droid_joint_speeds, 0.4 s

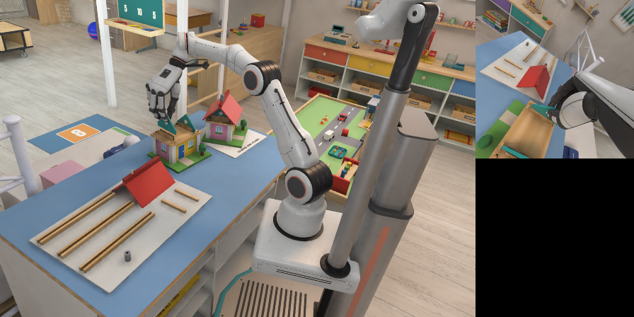R joints 36 39 56 -2 115 -140, 632 -258 198, -1 0 -100, 40 92 0, 0, tips 23 59 176, 31 81 177, 7 80 175, -14 57 94, -30 56 84. Torso joints 393. Base. Camera 146 918 819, 13 -83 -53, -97 -21 9

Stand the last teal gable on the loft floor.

[-0.02, 0.00, 0.03, 0.02, -0.03, 0.00, 1.00, 0.000, 0.000, 0.000, 0.000, 0.000, 0.000, 0.000, 0.000, 0.000, 0.000, 0.000, 0.000, 0.000, 0.000, 0.000, 0.000, 0.000, 0.000, 0.000]
